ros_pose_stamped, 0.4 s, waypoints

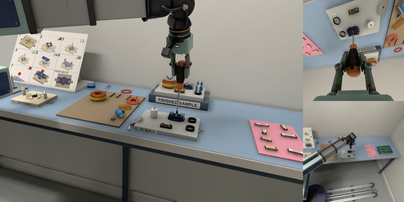R 642 447 200, 7 33 -94, -98 21 0, 32. Base. Camera 734 -294 388, -23 90 -38, 96 27 6
pose: {position: {x: 0.6425, y: 0.4468, z: 0.2003}, orientation: {x: -0.621, y: 0.765, z: 0.107, w: 0.135}}
gripper: {position: 0.0324}
base: {forward: 0.0000, left: 0.0000, turn_left: 0.000}

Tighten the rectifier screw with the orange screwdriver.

pose: {position: {x: 0.6497, y: 0.4493, z: 0.2006}, orientation: {x: -0.928, y: 0.330, z: 0.162, w: 0.062}}
gripper: {position: 0.0226}
